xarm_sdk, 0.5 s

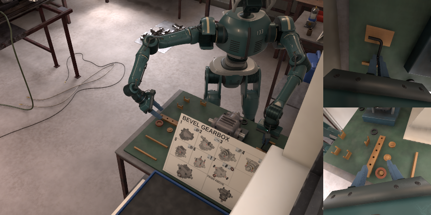R 433 -476 958, 8 69 -72, 100 -8 4, 56. L 592 53 903, 0 1 -100, -59 -81 -1, 6. Base. Camera 1645 -454 2157, -72 -1 -69, 0 100 -1
right.set_servo_cartesian([432.9, -475.5, 957.7, 176.9, -44.0, 87.4])
right.set_gripper_position(429)
left.set_servo_cartesian([592.4, 52.6, 902.9, -179.5, 0.6, -36.2])
left.set_gripper_position(45)
base.move(0.0, 0.0, 0.0)

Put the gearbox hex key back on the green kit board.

right.set_servo_cartesian([434.3, -479.6, 926.7, 180.2, -45.0, 84.1])
left.set_servo_cartesian([592.1, 52.4, 887.8, -179.4, 0.5, -36.1])
left.set_gripper_position(0)
base.move(0.1, 0.0, 0.0)
